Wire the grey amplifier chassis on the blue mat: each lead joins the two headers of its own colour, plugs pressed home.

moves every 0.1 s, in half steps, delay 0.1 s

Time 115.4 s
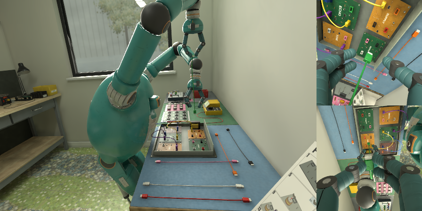C516 R548502464503599514401500517009t500487645i512512647m488513646e504473401 L553572490489594468597518519042t500530645i512471647m488471646e543493577

hold
hold
hold
hold
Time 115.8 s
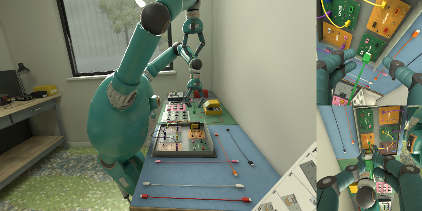C516 R548502464502599514401500517009t500487645i512512647m488513646e504473401 L553572490489594468597518519042t500530645i512471647m488471646e543493577

hold
hold
Rt500512495i500490497m500491497
hold
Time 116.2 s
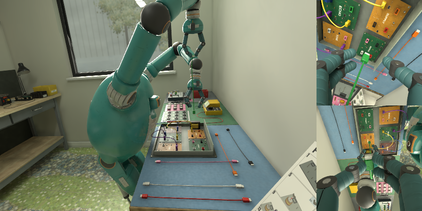C516 R548502464503599514401500517009t500487645i512513647m488513646e504473401 L553572490489594468597518519042t500530645i512471647m488471646e543493577

hold
hold
L489500488500496500500t500498500i500503500m500502500
L480500477499494498500t500491500i500505500m500509500
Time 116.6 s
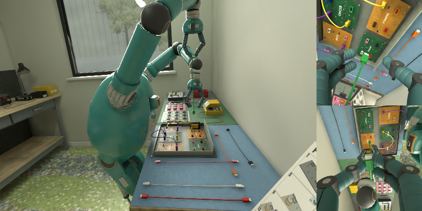C516 R548502464502599514401500517009t500487645i512513648m488513646e504473401 L553572490489594468596518519042t500530645i512471647m488471646e543493577

L487502466499494498500t500490500i500505500m500505500
L499506462499496498500t500495500i500505500m500505500e506488462
L505514472t500496500i500505500m500505500
L504522486t500499500i500501500m500501500
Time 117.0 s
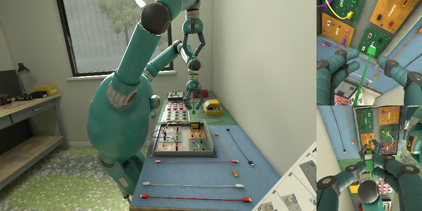C516 R548502464503599514401500517009t500487645i512513648m488513646e504473401 L550573483491594467596517523028t500522645i512477647m488477647e544490571

L502522496t500496499i500502499m500503499
L502516499t500499500i500503500m500502500
Lt500497499i500504499m500503499
Lt500493498i500506499m500506499
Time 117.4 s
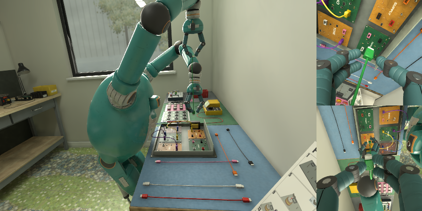C516 R548502464502599514401500517009t500487645i512513648m488513646e504473401 L551577482491594467596518523022t500520645i512480646m488480646e546492568

L500500500t500501500i500499500m500499500
Lt500499500i500501500m500501500
Lt500500502i500501501m500501501
Lt500498501i500503501m500503501
Lt500497501i500504501m500503501
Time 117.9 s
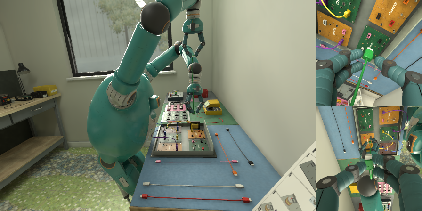C516 R548502464503599514401500517009t500487645i512513648m488513646e504473401 L551577482491594467596517523017t500517645i512483646m488483646e546492568

Lt500496500i500505500m500505500
Lt500495500i500506500m500505500
Lt500495500i500506500m500505500
Lt500501500i500501500m500505500
